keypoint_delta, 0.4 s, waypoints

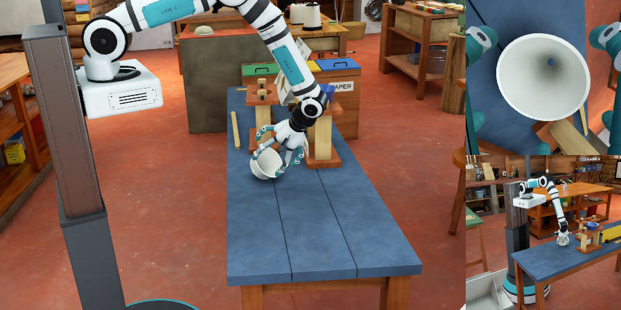R 94 616 1382, -46 79 40, -10 -49 86, 137, tips 0 -77 146, 73 -24 146, 45 62 146, -45 62 146, -72 -24 147. Base. Camera 713, -3 40 91, 100 7 0

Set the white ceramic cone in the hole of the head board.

R478543516492495511501493500t500500500i500500500m500500500r500500500l500500500 B500500500
